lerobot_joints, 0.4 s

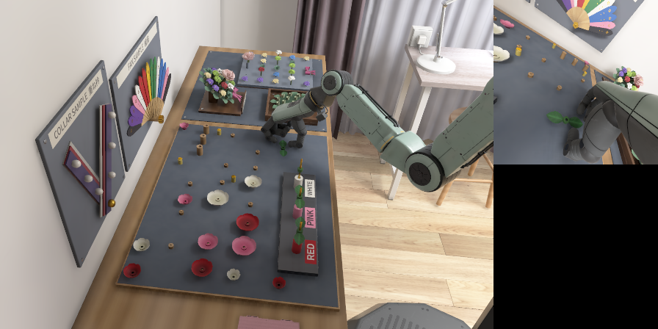R joints 24 14 93 23 -77 -32, 631 -144 9, 1 5 -100, 99 17 2, 19, tips 22 29 129, 23 83 130, 8 52 90, -13 49 80. Torso joints 619. Base. Camera 204 868 809, 37 -68 -63, -86 -50 4
{"j1.pos": 24.3, "j2.pos": 14.2, "j3.pos": 93.4, "j4.pos": 22.6, "j5.pos": -76.8, "j6.pos": -32.2, "grip.pos": 17, "thumb_x.pos": 21.9, "thumb_y.pos": 29.3, "thumb_z.pos": 128.6, "index_x.pos": 22.6, "index_y.pos": 83.3, "index_z.pos": 130.2, "middle_x.pos": 8.3, "middle_y.pos": 52.3, "middle_z.pos": 90.0, "ring_x.pos": -13.2, "ring_y.pos": 48.6, "ring_z.pos": 79.6, "t1.pos": 619.5, "forward.pos": 0.0, "left.pos": 0.0, "turn_left.pos": 0.0}

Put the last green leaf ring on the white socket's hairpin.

{"j1.pos": 24.3, "j2.pos": 14.2, "j3.pos": 93.2, "j4.pos": 22.5, "j5.pos": -76.7, "j6.pos": -32.3, "grip.pos": 11, "thumb_x.pos": 21.9, "thumb_y.pos": 34.3, "thumb_z.pos": 128.6, "index_x.pos": 22.6, "index_y.pos": 78.3, "index_z.pos": 130.2, "middle_x.pos": 8.3, "middle_y.pos": 52.3, "middle_z.pos": 89.4, "ring_x.pos": -13.2, "ring_y.pos": 48.6, "ring_z.pos": 79.5, "t1.pos": 619.4, "forward.pos": 0.1, "left.pos": 0.0, "turn_left.pos": 0.0}
